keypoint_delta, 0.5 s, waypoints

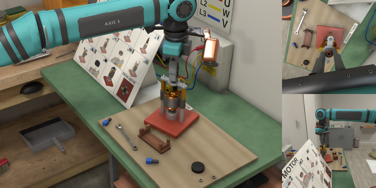R 98 661 1068, 1 100 0, 31 0 95, 24. Camera 853, 0 56 83, 100 0 0

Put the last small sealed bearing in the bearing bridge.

R501517500506499521492499477
